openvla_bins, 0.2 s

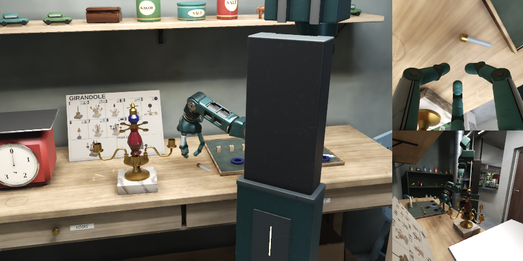R -27 91 1754, 0 94 33, 48 29 -83, 31, tips 0 -24 153, 20 12 152, -20 12 153. Base. Camera 761, -1 -94 -34

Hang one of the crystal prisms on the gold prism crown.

138 142 141 128 124 125 54 128 128 128 128 128 128 128 128 128 128 128 128
